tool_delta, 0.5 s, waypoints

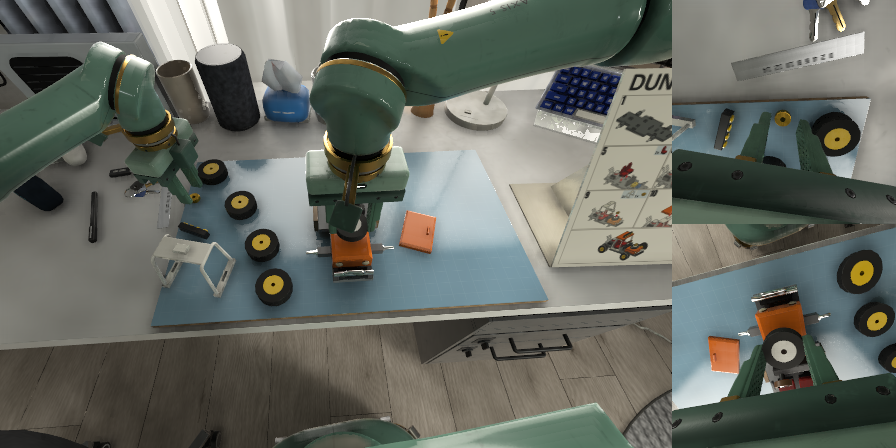R 23 343 233, 0 100 0, -100 0 -7, 44. L -276 416 358, 0 100 0, 20 0 98, 31. Base. Head -9 56. Camera 457, 0 83 56, 100 0 0

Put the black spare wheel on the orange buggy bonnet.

R499500511500500500494 L500500500 B500500500
